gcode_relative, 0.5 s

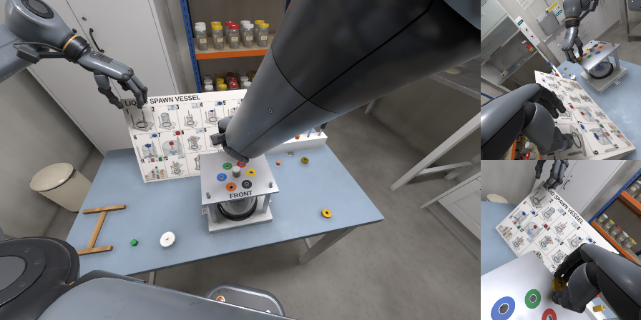R 467 105 200, 3 4 -100, 79 61 5, 20, tips 12 25 123, 25 62 126, 6 63 125, -14 43 56. L 524 421 280, 0 0 -100, -34 94 0, 40, tips 16 -18 123, 26 -75 125, 6 -75 125, -13 -40 67. Base. Head 10 48. Camera 129 14 541, 66 12 -74, 18 -98 0

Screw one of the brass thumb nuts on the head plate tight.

T1 G91 G1 X-0.8 Y-0.3 Z-0.1 A0.1 B-0.1 C8.4 S31.1
T1 M100 (thumb) -1.4 -15.0 2.1
T1 M100 (index) 1.3 15.0 1.1
T1 M100 (middle) 0.0 12.7 1.5
T1 M100 (ring) -0.1 -0.4 1.8
T2 G91 G1 X0.0 Y0.0 Z0.0 A0.0 B0.0 C0.0 S40.3
